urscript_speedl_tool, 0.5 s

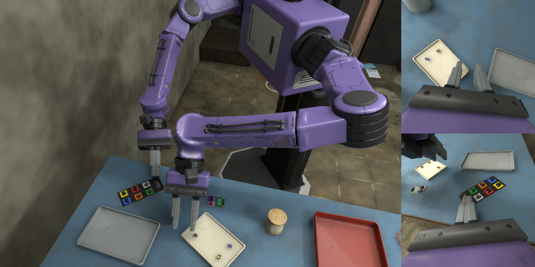R -124 655 521, 6 48 -88, -100 0 -7, 0. L -35 621 347, -8 77 -63, -99 -1 13, 30. Camera 675, 0 69 72, 100 -1 0

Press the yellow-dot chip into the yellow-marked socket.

speedl(in_tool([0.000, 0.000, 0.000, 0.00, 0.00, 0.00]), a=5) # right
rq_move(255) # right
speedl(in_tool([0.042, -0.124, 0.043, -0.36, 0.13, 0.38]), a=5) # left
rq_move(174) # left
